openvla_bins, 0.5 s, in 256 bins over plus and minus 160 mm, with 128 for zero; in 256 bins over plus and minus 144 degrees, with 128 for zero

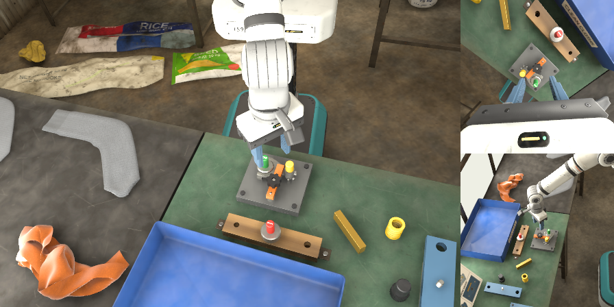R 81 -1 791, 12 60 79, -87 44 -20, 50. Camera 792, -12 -59 -80

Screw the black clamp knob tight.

126 119 115 128 128 128 116
